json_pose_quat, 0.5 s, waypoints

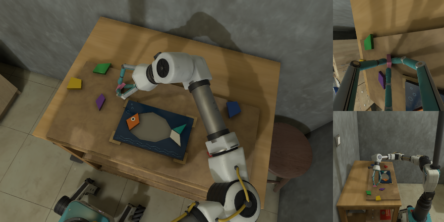R 594 15 36, -3 64 -76, -46 -68 -56, 17, tips 0 -11 200, 12 8 200, -17 10 200. Base. Camera 292 -288 734, 37 15 -92, 44 -90 3
{"arm": {"position": [0.594, 0.015, 0.036], "rotation": [0.330, -0.913, 0.220, 0.094], "gripper": 0.017, "thumb": [0.000, -0.011, 0.200], "index": [0.012, 0.008, 0.200], "middle": [-0.017, 0.010, 0.200]}, "base": [0.000, 0.000, 0.000]}

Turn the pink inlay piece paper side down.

{"arm": {"position": [0.594, 0.009, 0.041], "gripper": 0.023, "thumb": [0.000, -0.014, 0.200], "index": [0.015, 0.009, 0.201], "middle": [-0.020, 0.012, 0.200]}}
